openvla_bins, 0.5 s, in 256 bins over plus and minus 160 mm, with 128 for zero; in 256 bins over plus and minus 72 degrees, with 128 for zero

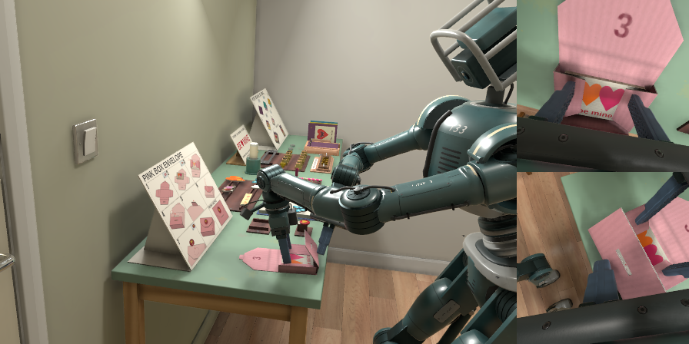R 167 207 1269, -33 93 -17, -92 -28 26, 0. L 76 213 1278, 21 94 26, 7 -28 96, 75. Base. Camera 597, 4 -96 -29

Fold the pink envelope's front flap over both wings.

126 124 127 122 176 137 93 128 128 128 128 128 128 173 128 128 128
